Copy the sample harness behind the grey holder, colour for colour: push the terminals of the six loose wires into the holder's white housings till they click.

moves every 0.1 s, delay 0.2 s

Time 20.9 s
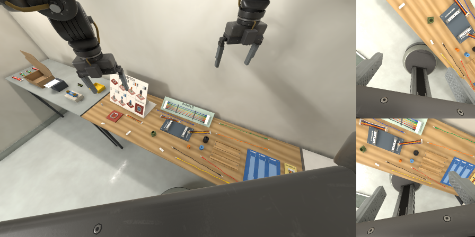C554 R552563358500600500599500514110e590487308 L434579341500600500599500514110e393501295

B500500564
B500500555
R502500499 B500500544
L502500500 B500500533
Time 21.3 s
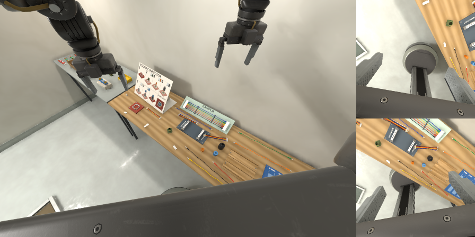C554 R552563358500600500599500514110e591487308 L434579341500600500599500514110e394501295

R503500500 L503500500 B500500521
R503500500 B501500508
L503499501 B508500492
B521500477
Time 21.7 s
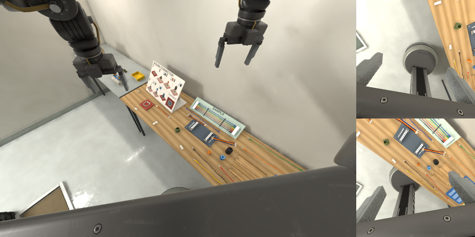C554 R553563358500600500599500514110e591487308 L435580341500600500599500514110e394501296

R503501502 B536499462
L502503507 B547498451
B555497443
R502503506 B558497441
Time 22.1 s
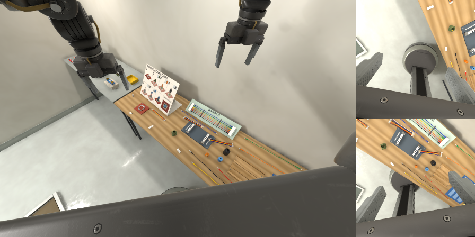C553 R553562359500600501599500513110e592487310 L435579342500600501599500514110e394501298

L502499501 B557497443
B550498449
B540498459
B528499470
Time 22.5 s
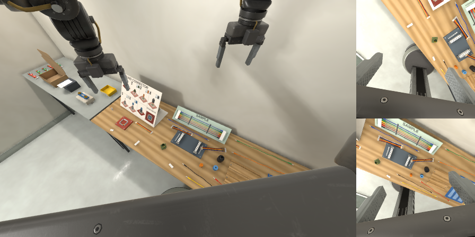C554 R553563358500600499599500514110e591487306 L435580341500600499599500514110e394501294

R498498495 B514499485
R497498496 L497499495
hold
hold
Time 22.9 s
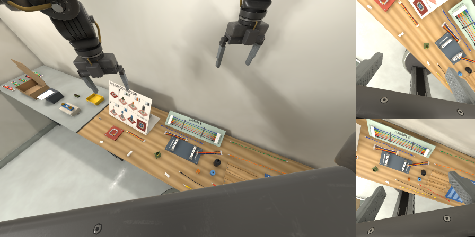C554 R553563358500600499599500514110e591487307 L435580341500600499599500514110e394501294

hold
hold
hold
hold
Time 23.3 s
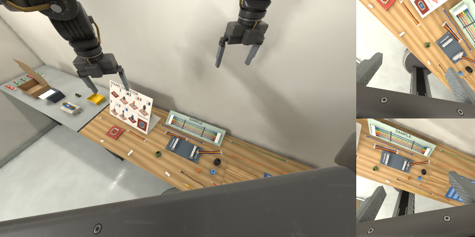C554 R553562358500600500599500514110e591487309 L435579341500600500599500514110e394501296

hold
hold
hold
R498506500500499500460 L503505502501501500460e502498500
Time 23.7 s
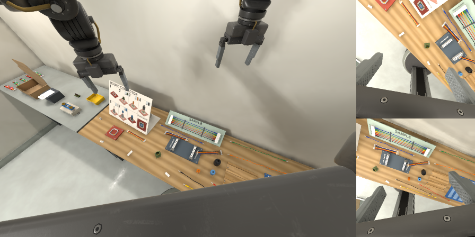C554 R553563358500600500599500514110e591487308 L435579341500600500599500514110e394501296

R496514502501497501460 L508513505503503499460e503499501
R491528503501494501460 L516526509505506499460e503507506
R487539503502491502460 L522537511507509498460e501520514
R481551503503489502460 L528547514510512497460e501532521
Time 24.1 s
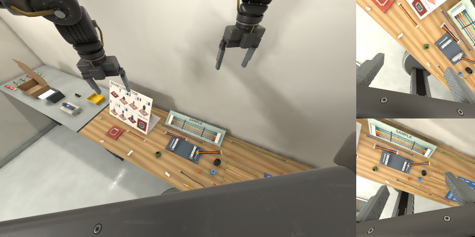C554 R551568359499600501599501517083e592489310 L437584343501600503600499510090e395501296

R479557504503488502469e505537527 L532554517511514496460
R477562504503487502500e502542528 L534558515512514496472
R478562504504486503500e498540526 L534559512512514496500
R478561503504486503500e493535522 L533559505513514496500
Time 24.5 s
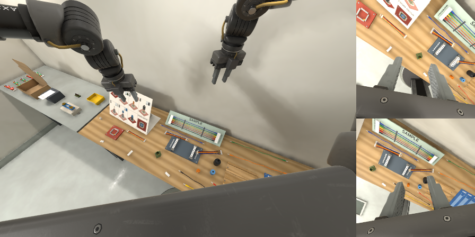C554 R543589360497600504595502533038e593502320 L449604349507598516600495492034e397515305

R478560502504486503500e491538522 L533559500513514496500
R478560502503487503500e492547523 L531560495513514496500
R477560503504487503500 L530559494512514496500
R477561503504487503500 L530561493512515496500
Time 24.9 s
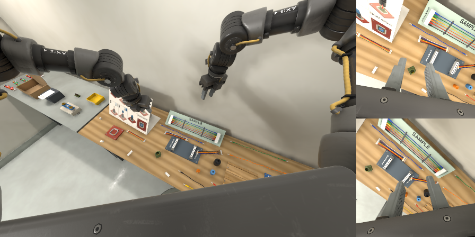C554 R536610361493599507588503548038e590513326 L460624350514595528597493475033e399527311

R478562503504486503500 L531560492512514496500e506558507
R479561503503486502500 L528559487512513496500e505559502
R478560503504486502500 L527557481512513497500e503560498
R478561502504487503500e484553508 L524558475511513497500e499568491
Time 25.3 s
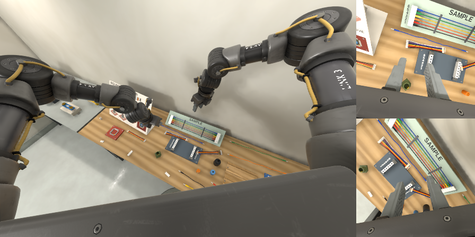C554 R526637362487599510576504565038e583536335 L474651346527588540589493455033e402554315

R478560503504487503500e485554505 L523556473511512497500e493573482
R478561503504487503500e482552502 L520552474510511497500e491572476
R477560504504486503500e479552499 L518545477509510497500e493563474
R475560503504487502500e478555496 L512533483506507498500e495547477
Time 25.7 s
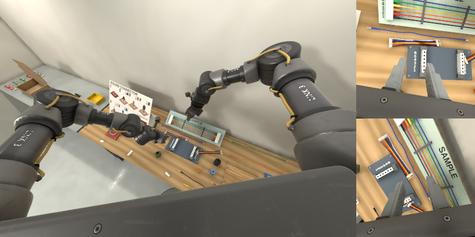C554 R518658363482598511565503576038e578551337 L482670337536581546581497442033e402574312

R474557503503488502500e473552493 L507521489504505499500e497530484
R472549503503490502500e468542492 L504509495
R473540504503492502500
R477527504502495501500
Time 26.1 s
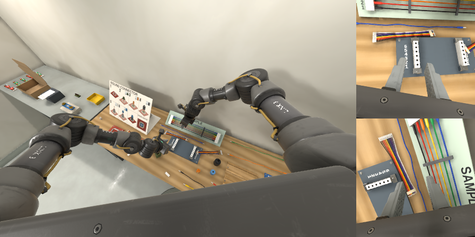C554 R507683365477597512550501587038e566575335 L487681331542577548575500434033e400594304

R484517503e484521492
R492507502
L500500500
hold
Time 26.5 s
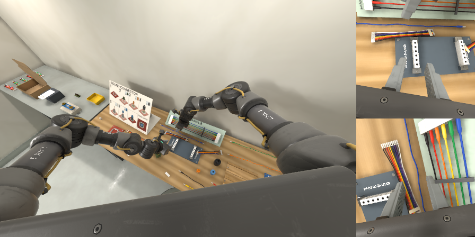C554 R501691365476596512546500589038e559582333 L487682331542577548575500434033e401594303

hold
hold
R499507500500500500477
R498516501500501500500
R497527502500502500500
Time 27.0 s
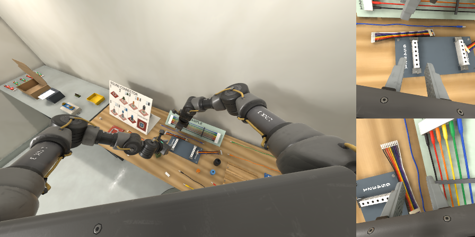C554 R500691366476596513546500589038e558584332 L487682331542577548575500434033e400594303

R497532504500503500500
R498531502500503500500
R498524501
R499514501
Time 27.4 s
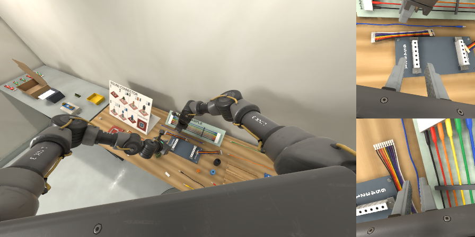C554 R499702367476596513548500588015e551594327 L487682331542577548575500434033e400594303

R501509501
R500504500
hold
hold
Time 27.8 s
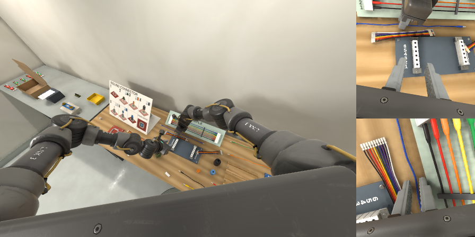C554 R499707367476596513549500587015e548598325 L487682331542577548575500434033e400594303

R500501500500500500485
hold
hold
hold
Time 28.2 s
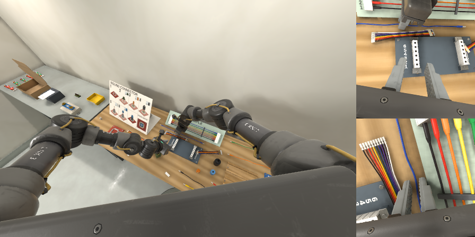C554 R499707367476596513549500587003e548598325 L487682331542577548575500434033e400594304

hold
L500500500
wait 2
R500498499 L500500500500500500506
R500493499
R500485500
R500476500
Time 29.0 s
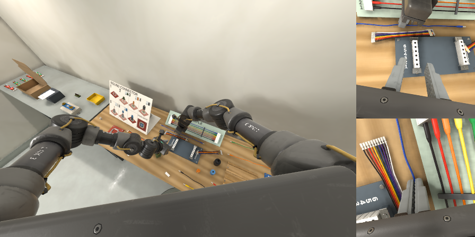C554 R499707367476596513549500587002e549597325 L487682331542577548575500434033e400594303

R500466501e518472516
R500458500e519466518
R500450500e520460517
R500444500e521458515
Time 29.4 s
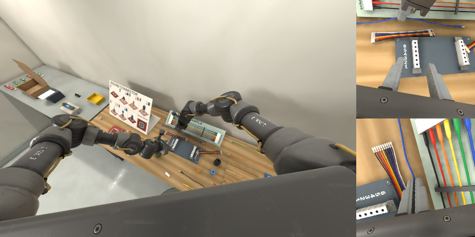C554 R499694367476596514549500587002e555587331 L487681331542577548575500434039e400594303

R500439500500499500500e519456514
R500438499e518456511
R500439497e514457509
R500443494499499500500e513458506
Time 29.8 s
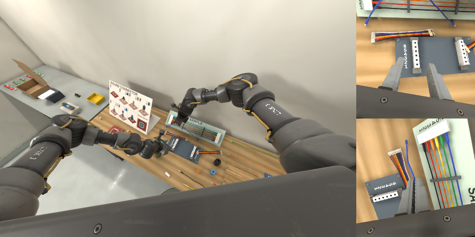C554 R499675367476596514549499587002e561575336 L487681331542577548575500434039e400594303

R500450486 L504501498
R500456479499498500500 L509502496
R501465469 L518505493500500499500
R503474463500498500500 L525506491
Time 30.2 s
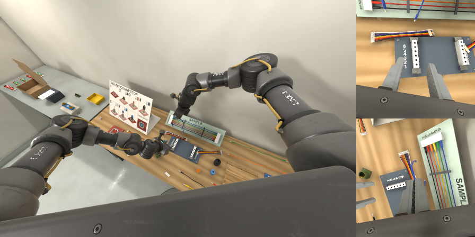C554 R499652362476596513548500588002e569556338 L488682331542577548575500434039e402595303

R506485457500498500500 L532509488500500499500e526515501
R510494456500498500500e512494499 L537509486499500499500e531516501
R513501460499498500500e512499499 L540511486499500498500e534517499
R514505467e511502499 L540510489e534517497
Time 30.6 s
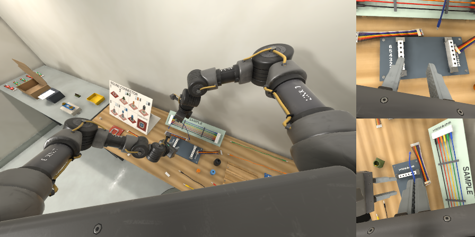C554 R501644347475596513545499589002e574552338 L500685327543576548575498434039e411600304

R515507475499499500500 L537510491499500498500e532515497
R513508483 L532508494
R511507490 L523506497
R508506495 L515504498
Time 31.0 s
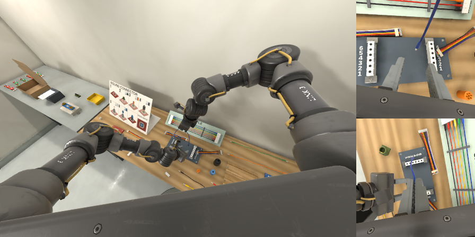C554 R507646336475596512544500590002e579553337 L514689323545576547575496434039e423606302

R505503498 L506502499
hold
hold
hold
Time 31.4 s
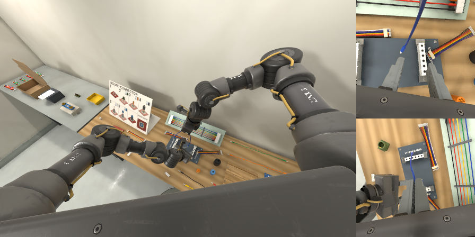C554 R509648335475596512544500590002e581554337 L518690322545576547575496434039e427608301

L500500500
hold
hold
hold
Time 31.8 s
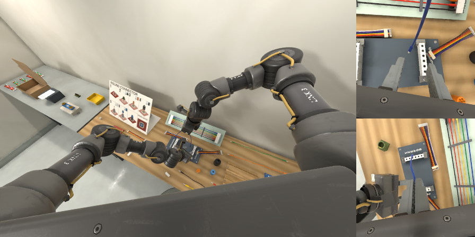C554 R509648335475596512544500590002e581554337 L518690322545576547575496434039e427608301

hold
hold
hold
hold
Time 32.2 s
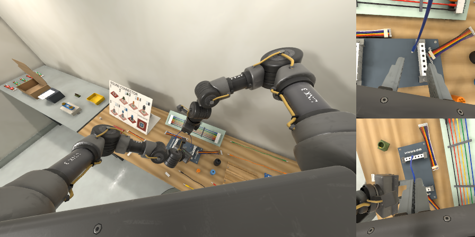C554 R509648335475596512544500590002e581554337 L518690322545576547575496434039e427608301

hold
hold
hold
L502501503
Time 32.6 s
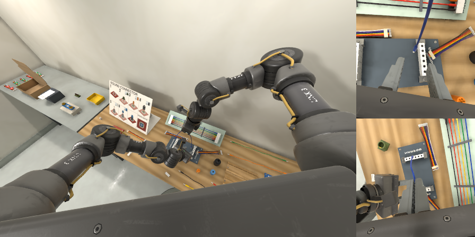C554 R509648335475596512544500590002e581554337 L518690322545576547575496434039e427608301

L505502507501500500483
L508504512
L510505514501500501500
L509505514
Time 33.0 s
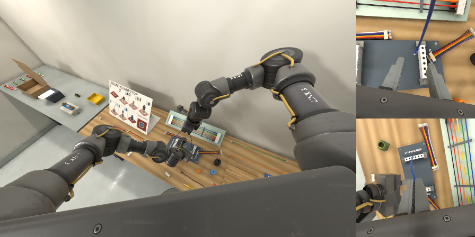C554 R509648335475596512544500590002e581554337 L520691325545576547575496434034e429609301

L507504510
Le507498502
hold
L500499500
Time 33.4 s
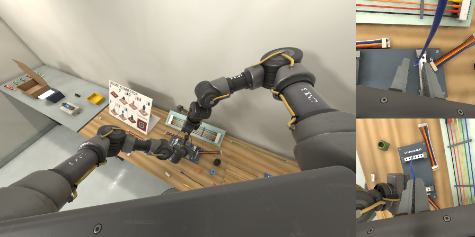C554 R509648335475596512544500590002e581554337 L522693329544576548575497434022e432609301

L500499500500500500478
hold
L500500500
hold
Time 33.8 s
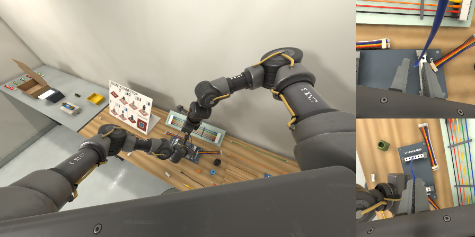C554 R509648335475596512544500590002e581554337 L522692329544576548575497434008e433608302

R500501500 L501500500
R502506499 L503500500
R504514498 L507500500501500501500
R507523496 L512500501501500502500
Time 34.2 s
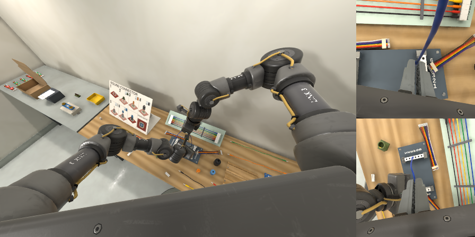C554 R509649335475596512544500590002e581555337 L523692329544576548575497434005e433608302

R509529495 L515500501
R509528496 L513500502500500502500
R506521497 L510500501
R503511498 L505499500
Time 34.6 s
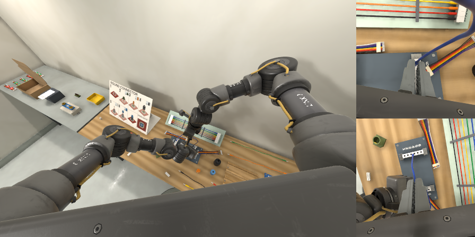C554 R512659333475596512544500590002e583563336 L527693329543576548575499434005e438609301

hold
hold
L500500500
R500500500
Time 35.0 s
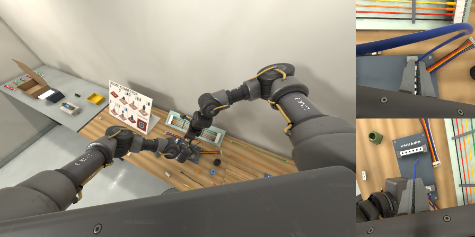C554 R513661333475596512544500590002e584566335 L529692330542577548575500434005e440609301

hold
hold
L500501501
L500503502
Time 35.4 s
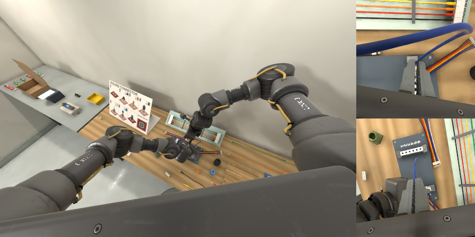C554 R513662333475596512544500590002e584566335 L529692330542577548575500434005e440609301

L501505502
L502505502
L501504501
L500503500
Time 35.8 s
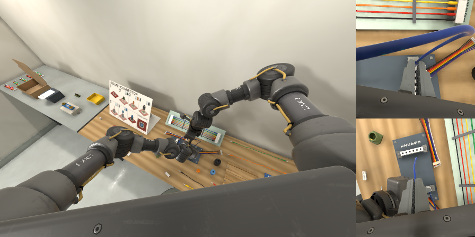C554 R513662333475596512544500590002e584566335 L530694330542577548575500434005e441610300

L499504499
hold
hold
L499502500
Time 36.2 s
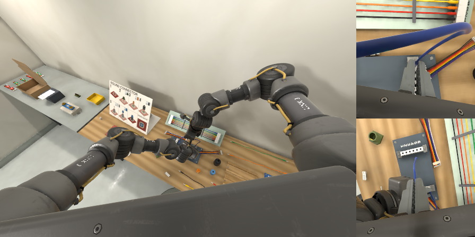C554 R513661333475596512544500590002e584566335 L530695331543576549575500434005e441611300

L500506500
L500511500e506502497
L500515500e508504496
L499516500
L499517500
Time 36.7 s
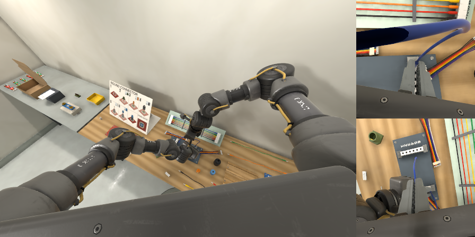C554 R513662333475596512544500590002e584566336 L530696331543575550575500434005e443611300

hold
L499507500
L499503500
L499502500
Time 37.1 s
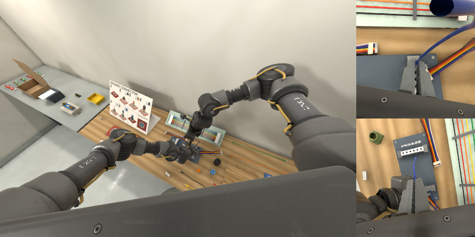C554 R513662333475596512544500590002e584566336 L530698331544575550575500434005e443612299

hold
hold
L499501500
L499500500499500501510
